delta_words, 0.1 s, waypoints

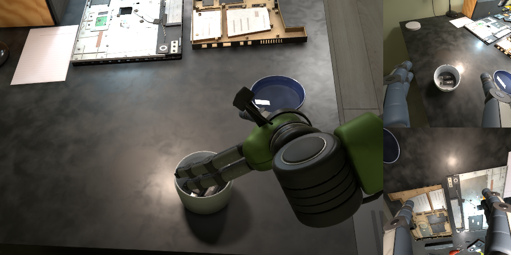R -98 524 875, 0 100 0, -99 0 10, 126, tips 0 -75 146, 12 74 147, -12 74 147. L -14 548 452, -65 59 48, 61 1 80, 126, tips 0 75 145, 12 -74 147, -12 -74 147. Camera 720, -7 74 66, 100 10 0

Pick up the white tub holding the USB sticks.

R left 1 down 1 tipaway 0 L right 3 up 3 away 1 tipaway 1 ccw 1
